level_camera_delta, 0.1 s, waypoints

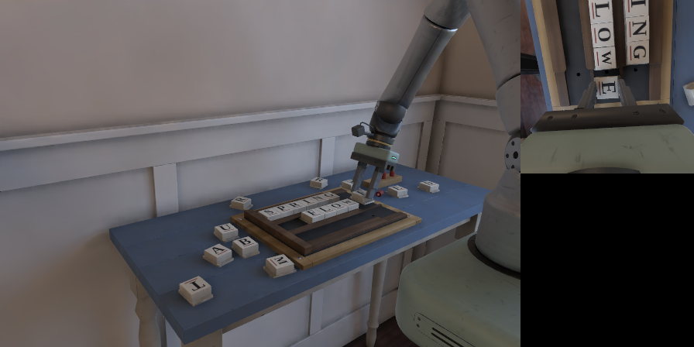R 273 359 950, -28 94 -20, -58 0 82, 39. Base. Camera 1212, 0 31 95, 100 -1 0

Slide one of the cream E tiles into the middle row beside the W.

R500510500500500499491 B500500500
